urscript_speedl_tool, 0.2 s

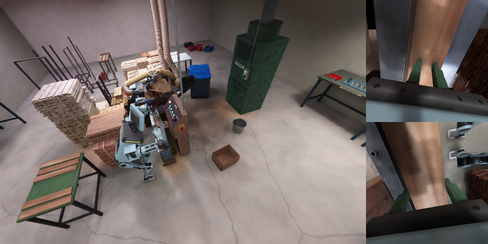R -501 1577 1269, 0 100 -1, -94 0 -33, 76. L -638 1640 1775, 0 100 -1, -95 0 -32, 24. Base. Camera 1660, -6 71 70, 100 8 0

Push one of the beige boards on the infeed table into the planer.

speedl(in_tool([0.000, 0.000, 0.000, 0.00, 0.00, 0.00]), a=5) # right
rq_move(103) # right
speedl(in_tool([-0.039, -0.005, 0.000, 0.00, 0.00, 0.00]), a=5) # left
rq_move(195) # left
set_base([0.000, 0.000, 0.00])
